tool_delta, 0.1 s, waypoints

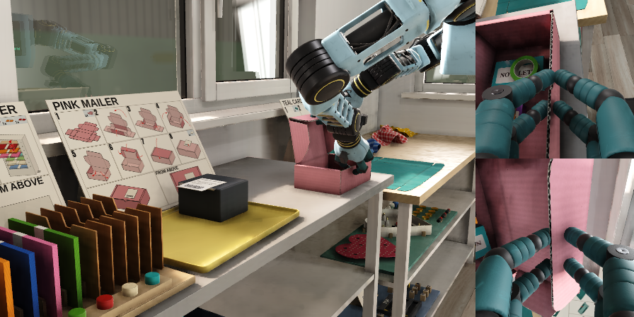R 238 159 1423, -64 63 44, -51 -77 37, 8, tips 18 -7 131, 19 17 132, -19 17 132, -19 -7 131. L 323 277 1341, 33 63 70, 80 21 -56, 0, tips 18 6 131, 19 -7 131, -19 -11 131, -19 5 130. Base. Camera 344, 0 19 98, 100 0 0

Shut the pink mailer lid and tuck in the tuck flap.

R499489508503500500507t500492499i500506499m500505499r500491499 L499500500501500500500t500497499i500504499m500506498r500497499 B500500500
